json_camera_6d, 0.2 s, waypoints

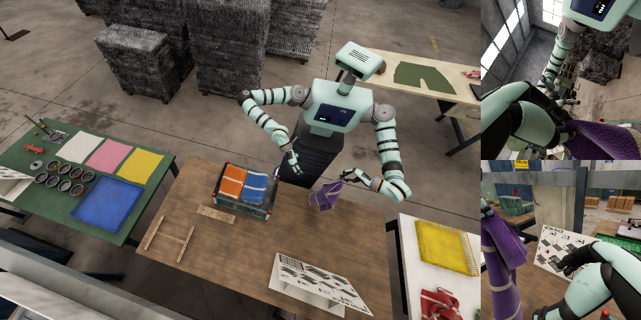R 312 32 1005, 68 46 57, -13 84 -53, 61, tips 13 3 105, 18 76 105, 3 76 105. L 482 84 916, -59 29 75, 45 89 0, 1, tips 13 -31 104, 18 -44 106, 3 -44 106. Base. Camera 2125, 2 -53 -85
{"right": {"position": [0.312, 0.032, 1.005], "rotation": [0.720, -0.289, -0.631, -0.129, 0.838, -0.531], "gripper": 0.061, "thumb": [0.013, 0.003, 0.105], "index": [0.018, 0.076, 0.105], "middle": [0.003, 0.076, 0.105]}, "left": {"position": [0.482, 0.084, 0.916], "rotation": [0.670, -0.340, 0.660, 0.449, 0.894, 0.005], "gripper": 0.001, "thumb": [0.013, -0.031, 0.104], "index": [0.018, -0.044, 0.106], "middle": [0.003, -0.044, 0.106]}, "base": [0.000, 0.000, 0.000]}

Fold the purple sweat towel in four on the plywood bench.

{"right": {"position": [0.312, 0.032, 1.005], "rotation": [0.720, -0.289, -0.631, -0.129, 0.838, -0.530], "gripper": 0.060, "thumb": [0.013, 0.003, 0.105], "index": [0.018, 0.076, 0.106], "middle": [0.003, 0.075, 0.106]}, "left": {"position": [0.483, 0.083, 0.919], "rotation": [0.711, -0.271, 0.649, 0.421, 0.903, -0.084], "gripper": 0.000, "thumb": [0.015, -0.051, 0.096], "index": [0.017, -0.028, 0.099], "middle": [0.004, -0.037, 0.101]}, "base": [0.000, 0.000, 0.000]}
